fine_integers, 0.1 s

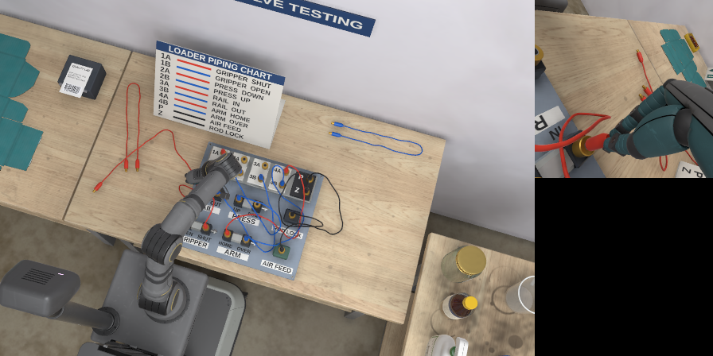R 429 14 94, 9 2 -100, -28 96 0, 0, tips 14 33 106, 14 45 106, 5 37 56. Base. Camera -35 -333 1957, 28 7 -96, 30 -95 2
42913,1366,9364,-4287,30215,145,0,1379,3287,10573,1396,4504,10597,517,3726,5572,0,0,0

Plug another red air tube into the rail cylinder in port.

42959,1372,7869,-4289,30277,122,0,1301,4295,10250,1541,3545,10331,517,3728,5608,-8,8,0
